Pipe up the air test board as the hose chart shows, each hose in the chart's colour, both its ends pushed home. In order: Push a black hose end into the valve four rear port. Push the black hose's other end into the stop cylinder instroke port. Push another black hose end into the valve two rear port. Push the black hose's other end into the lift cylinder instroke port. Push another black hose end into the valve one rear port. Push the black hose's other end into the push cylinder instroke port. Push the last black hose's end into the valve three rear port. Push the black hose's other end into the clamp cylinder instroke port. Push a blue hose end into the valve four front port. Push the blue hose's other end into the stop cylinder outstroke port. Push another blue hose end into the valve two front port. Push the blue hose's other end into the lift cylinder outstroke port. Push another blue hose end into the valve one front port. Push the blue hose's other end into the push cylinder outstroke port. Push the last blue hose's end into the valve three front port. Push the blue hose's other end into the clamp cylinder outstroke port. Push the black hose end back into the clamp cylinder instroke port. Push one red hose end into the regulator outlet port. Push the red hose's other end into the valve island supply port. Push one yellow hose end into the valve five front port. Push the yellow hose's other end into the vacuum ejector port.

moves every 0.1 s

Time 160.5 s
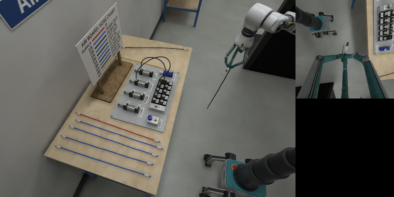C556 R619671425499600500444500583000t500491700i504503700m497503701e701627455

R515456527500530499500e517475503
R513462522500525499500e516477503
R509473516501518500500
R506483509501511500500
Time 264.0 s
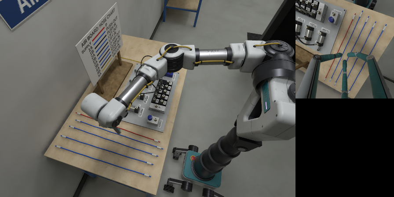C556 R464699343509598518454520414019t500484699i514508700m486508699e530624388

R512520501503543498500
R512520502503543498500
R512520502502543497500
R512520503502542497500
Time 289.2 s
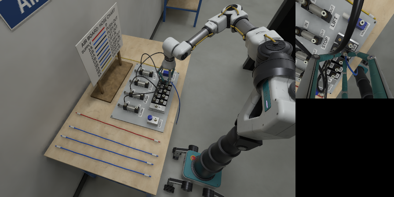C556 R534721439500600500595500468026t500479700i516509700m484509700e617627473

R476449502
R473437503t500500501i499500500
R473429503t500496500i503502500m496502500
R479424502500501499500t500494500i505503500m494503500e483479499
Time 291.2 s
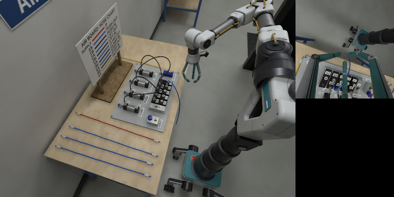C556 R577714433515597481455489411029t500479700i518510700m482511699e650616470

R531568502507541500500t500502500i499499500m501499500
R520569499509538504500
R512570496510535508500t500498501
R507569493511533511500
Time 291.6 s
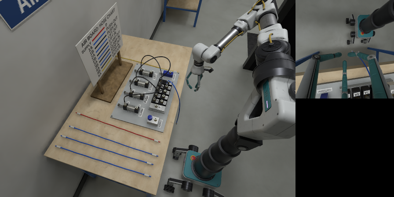C556 R584738434505599486420495441025t500481700i516509699m483509699e654617469

R505568490512531512500
R504567489511530513500
R503567488509529512500e468538503
R502562489506526511500
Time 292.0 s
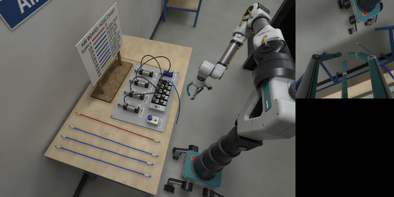C556 R585759433491600498406491468025t500481700i516509699m483509699e646627471

R500553491503522509500
R500537494501516506500
R501523496500511504500
R500510498
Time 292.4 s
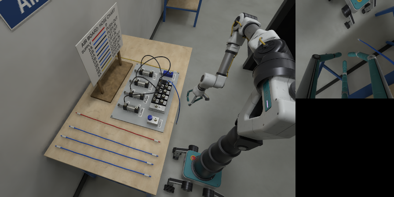C556 R585777431482598505402483493025t500481700i516509699m483509699e638638470

hold
hold
R500499499
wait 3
R495506493500501500500
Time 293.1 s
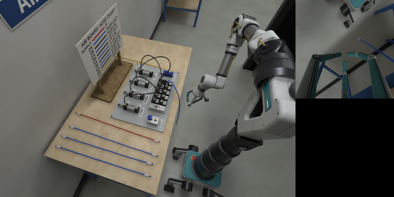C556 R585778431481598506402482495025t500481700i516509699m483509699e638639470

R490514485
R482525475500502500500
R477532468499503500500e465539489
R472538462499504500500e460545484
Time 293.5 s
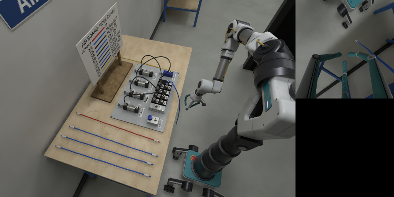C556 R580786424482598506402482497025t500481700i516509699m483509699e630648468

R470541461499504501500e459547479
R472543461500504501500
R475542466500504501500
R481537474500503500500
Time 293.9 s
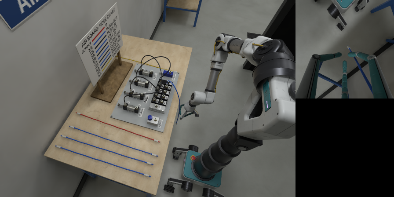C556 R571799413481598506402481501025t500481700i516509699m483509699e617664460

R487531483
R493522490
R497513495
R499506498
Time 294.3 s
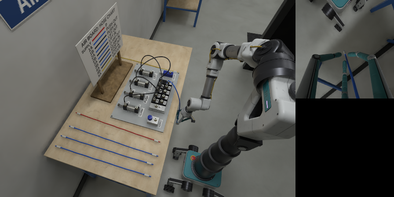C556 R566810407482598506402481503025t500481700i516509699m483509699e613672454

hold
hold
hold
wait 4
R497504501
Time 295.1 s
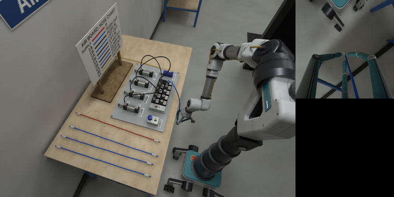C556 R566810407481598506402481503025t500481700i516509699m483509699e613672454

R494509502
R491515502
R491517503t500503500i498499500m502499500e491508492
R492514502t500503499i497498499m503498499
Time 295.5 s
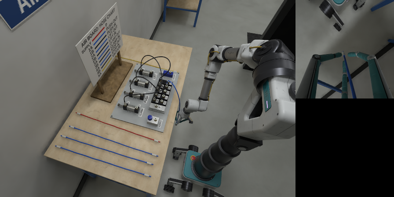C556 R563816408482598506402481503023t500483700i515509699m484509699e611674451

R494509502t500505498i494497498m506497498
Rt500500501i500501500m500501500
Rt500503499i497498499m503498499
Rt500500501i501500501m499500501
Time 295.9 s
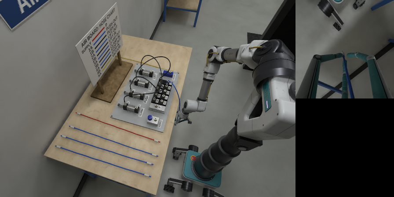C556 R562817409482598506402481503015t500486699i512507698m488507698e609676450

Rt500502500i498499500m502499500
Rt500502500i497499500m503499500
Rt500503500i498499501m502499501
Rt500504500i498498501m502498501
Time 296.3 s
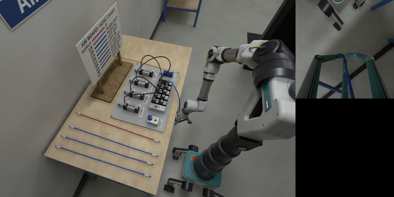C556 R562817409481598506402481503011t500489699i510506699m490506699e609676450

Ri497498501m503498501
Rt500504500i496498500m504498500
Rt500504500i495498500m505497500
Rt500499500i495497500m501499499
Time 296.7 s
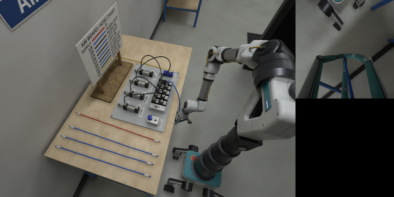C556 R562817409481598506402481503004t500491700i506504700m492506701e609676450

Ri495497500m501499499
Rt500505498i495497497m507496497
Rt500507498i495498497m509495497
hold
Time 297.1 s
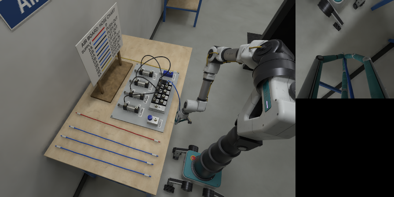C556 R562817409481598506402481503003t500492699i505503700m491505700e609676450

hold
Rt500504499i497498498m506496498
Rt500498500i503502499m501500499
Rt500491500i510506500m494503499
Rt500490500i512507500m492504499
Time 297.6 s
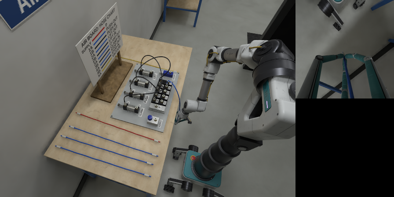C556 R562817409481598506402481503009t500488699i508505699m490506699e609676450

Rt500492500m493504500
Rt500497500i503502500
hold
hold
hold
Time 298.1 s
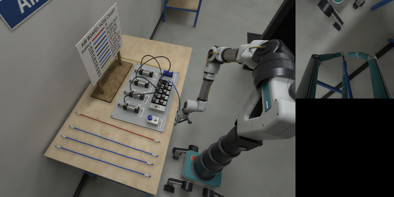C556 R562817409481598506402481503026t500480699i517510699m483510699e609676450

R500500500t500502500i499499500m502499500
Rt500504500i497498500m504498500
Rt500504500i497498500
Rt500503499i495497499m504497499
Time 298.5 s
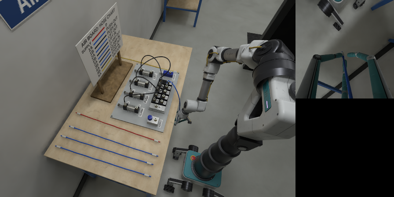C556 R562818409481598506402481503018t500485699i514508699m487508699e609676450

Rt500501500i499500500m500500501
Rt500502499i498499499m503498499
Rt500503500i497498499m504498499
Rt500503501i498498501m503498500
Rt500502501m502499501
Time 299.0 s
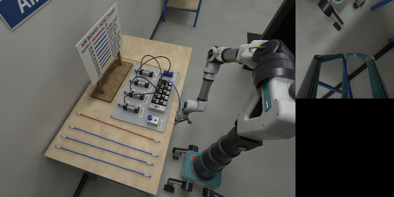C556 R562818409481598506402481503010t500488699i510506698m491505698e609676450

Rt500504500i498499501m502499501
Rt500505500i496498500m504498500
Rt500505500i496498500m504497500
Rt500499500i496498500m505496500
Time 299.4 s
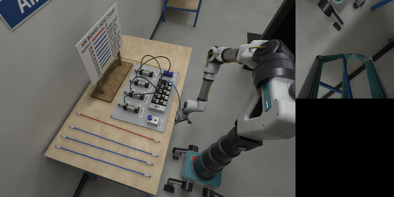C556 R562818409481598506402481503005t500491700i507504699m492506700e609676450

Ri496498500m501498499
Ri496498500
Ri496498500
Ri495497500
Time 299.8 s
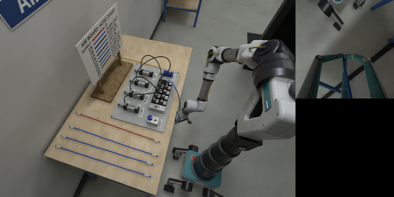C556 R562818409481598506402481503004t500488700i503502700m492505700e609676450

Rt500504498i497498498m505498498
Rt500506498i495497497m508496497
hold
hold
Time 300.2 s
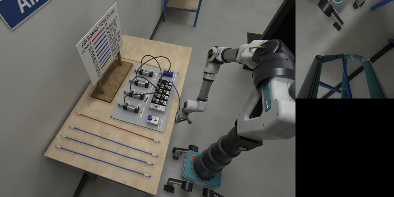C556 R562818409481598506402481503001t500490699i502501699m493504699e609676450

Rt500503499i497498498m505497498
Rt500498499i504502499m499500499
Rt500493500i512507500m493504500
Rt500491501i514508501m491505501
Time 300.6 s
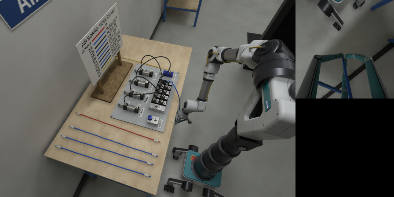C556 R562818409481598506402481503014t500485699i510506699m488507699e609676450

Rm493504501
hold
hold
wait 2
R501501499
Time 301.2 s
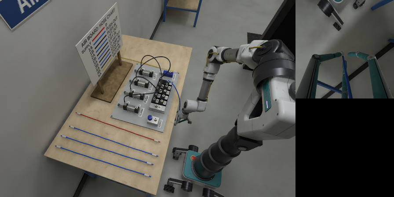C556 R562818409481598506402481503025t500481700i516509700m484509700e609676450

Rt500502499i498499499m502499499
R501502499t500505498i494496498m507496498
Rt500503500i498499500m502499500
Rt500501500i499499500m501499500
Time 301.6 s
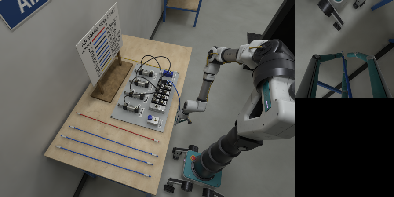C556 R562819409482598506402481503016t500484699i513507699m488507699e609676450

Rt500503499i497498499m503498499
Rt500503500i497499500m502499500
Ri498499501m503499501
Rt500502501i498499501m502499501
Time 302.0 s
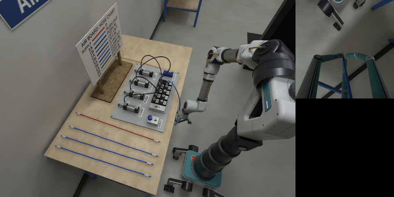C556 R562819409481598506402481503012t500487699i511506699m490506699e609676450

Rt500504501i497498501m504498501
Ri496498500m504497500
Rt500499500i496497500m505497500
Rt500499499i495497500m501499499
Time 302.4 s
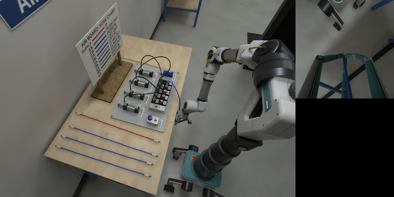C556 R562819409481598506402481503006t500489700i506504699m492505701e609676450

hold
Ri495498500
Ri495497500
Rt500504499i495497498m506496498
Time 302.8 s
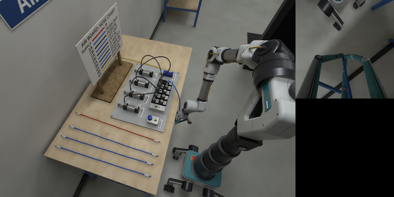C556 R562819409481598506402481503003t500488699i502502700m492505700e609676450

Rt500505499i495497497m507496498
Rm507496498
hold
Rt500501500i498500500m502498500
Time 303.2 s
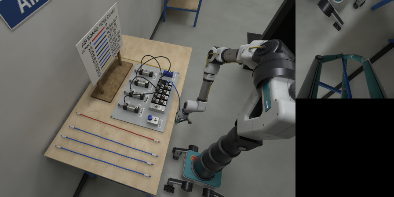C556 R562819409481598506402481503000t500490699i501500699m493504700e609676450

Rt500504500m505497499
Rm506497499
Rt500505500m506496499
Rt500506500m507495499
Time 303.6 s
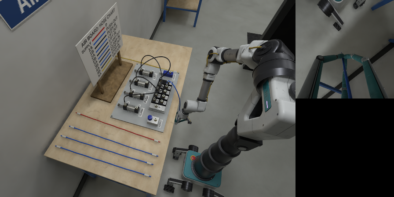C556 R562819409481598506402481503000t500491700i502501700m493505701e609676450

Rt500498499i507505499m497501498
Rt500491498i512507499m491504497
Rt500487498i513508499m487506497
Rt500492500m492504500
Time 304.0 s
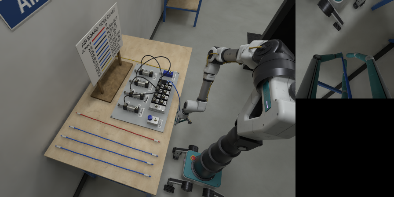C556 R562819409481598506402481503020t500482699i513508699m485508699e609676450

Rt500498501
Rm501500501
Rt500501500
hold
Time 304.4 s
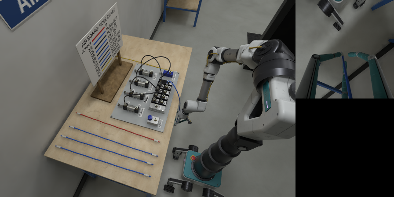C556 R562819409481598506402481503026t500480700i517510699m483510699e609676450

R502496499
R504490498
R509483499
R513476500
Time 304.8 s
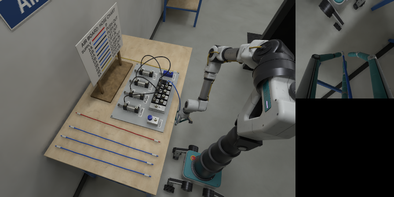C556 R564815409481598506402481503026t500481699i517510699m483510699e610675451

R517469504500499500500
R519464511e518472523
R521461518500498500500e521466525
R523460523500498500500e524462526
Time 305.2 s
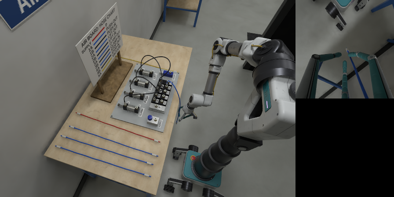C556 R569805412481598506402481502026t500481699i517510699m483510699e616666458

R523460525501497500500
R524460526501497500500
R522459527501497500500
R523460527500497500500
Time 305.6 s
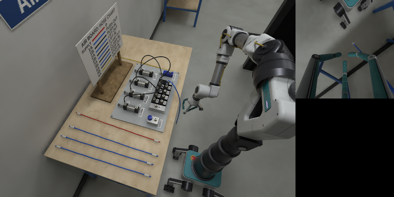C556 R578790422481598506402481498026t500481699i517510699m483510699e626653466

R520463525500497500500
R518468521
R513476515501498500500
R509484510
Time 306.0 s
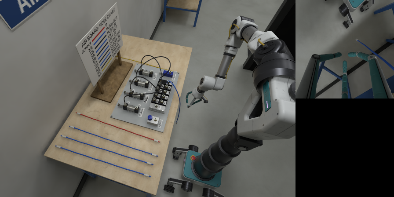C556 R584780430481598506402481495026t500481699i517510699m483510699e636641469

R505491505
R502495502
hold
hold
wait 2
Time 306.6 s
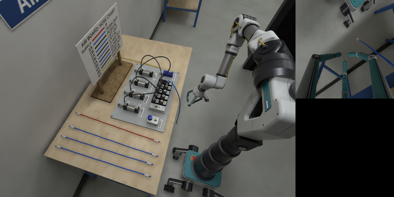C556 R585778431481598506402481495026t500481699i517510699m483510699e638639470

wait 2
R496506493
R490515486500501500500
R483526477499503500500
R478534470499504500500e465538489
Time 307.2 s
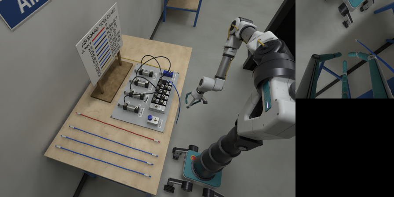C556 R582783427481598506402481496026t500481699i517510699m483510699e634644469

R474540465499504500500
R472542463500504500500
R473543465500504500500
R476542468
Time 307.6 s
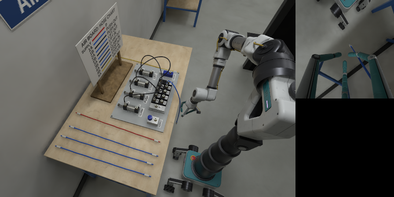C556 R573797416481598506402481501026t500481699i517510699m483510699e620660462

R482538476500502500500
R488532484500502500500e483526481
R493522491e490516488
R497513496e495508494
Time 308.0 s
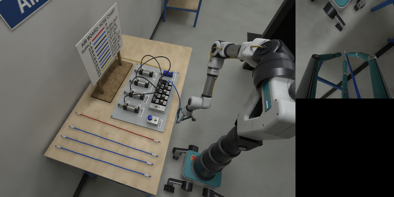C556 R567809409482598506402482503026t500481699i517510699m483510699e613670455

R499506498
hold
hold
hold
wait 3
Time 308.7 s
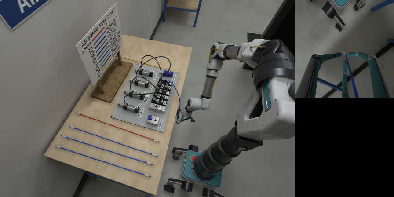C556 R567811409482598506402481504026t500481699i517510699m483510699e613672454

R498503500
R496507501
R493513501
R491516501
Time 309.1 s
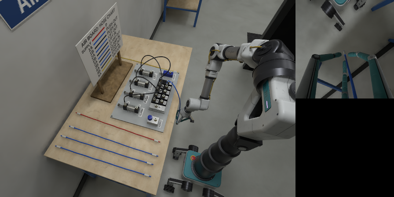C556 R565814409482598506402481503026t500481699i517510699m483510699e612673453

R491516502
R492514502t500503500i499499500m502498500
R494510501t500504500i497498500m504497500
R496506500
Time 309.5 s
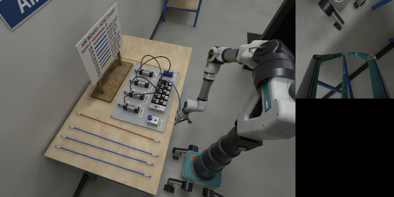C556 R563819410482598506402482504020t500484699i515509699m486508699e610676450

Rt500503499i497498499m504498499
Rt500504499i495497499m505497498
Rt500501500i500499500m501500500
Rt500502499i497498499m504498499
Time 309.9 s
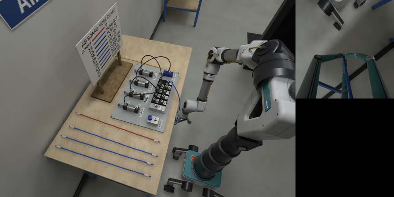C556 R562820410482598506402481504013t500487699i512506698m490506699e609677449

Rt500500501i500500501m499501501
Rt500503501i498499501m502499501
Ri498499501m502499501
Rt500505500i496498500m504498500
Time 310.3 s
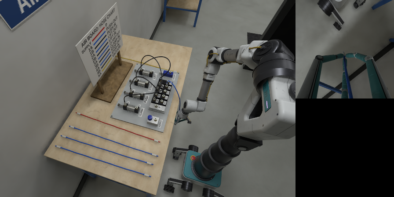C556 R562820410482598506402481504008t500490700i509505699m491506700e609677449

Rt500501500i496498500m504497500
Ri496498500m500499500
Ri496498500
Ri496498500
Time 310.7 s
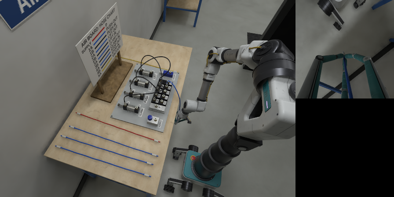C556 R562820410482598506402481504005t500490700i505503700m491505700e609677449

Rt500503499i498499499m504498498
Rt500506498i495497498m508496497
hold
hold
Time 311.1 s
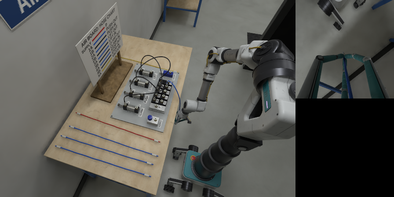C556 R562820410482598506402481504004t500491699i505503699m492505700e609677450

Rt500503499i497498498m506497498
Rt500498499i503502499m500500499
Rt500492500i510505500m494503500
Rt500491500i511506501m492505500
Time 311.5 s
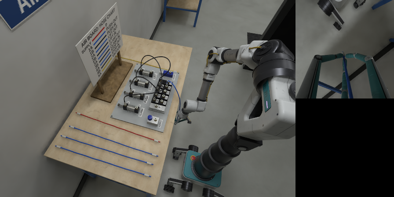C556 R562820410482598506402481504015t500485699i511506699m488507699e609677449

Rt500493501m493504500
hold
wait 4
R500499500
R500500501t500504500i497498500m502499500
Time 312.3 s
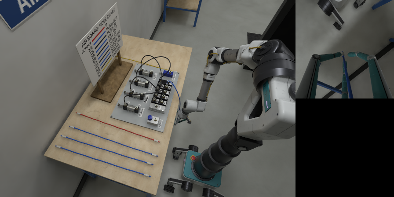C556 R562820410482598506402481504025t500480700i516509700m483510699e609677449

Rt500503499i497498499
Rt500505498i494497498m506497498
R501499499t500502500i499500500m502498500
Rt500503499i496498499m503498499
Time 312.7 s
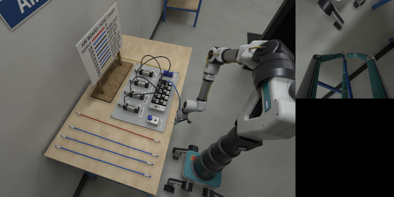C556 R562820411482598506402481504015t500486699i511507698m488507698e609677449

Rt500500501i502501501m499500501
Rt500502500i497498500m502499500
Rt500502499i497498499m504498499
Rt500503500i497498500m503499500
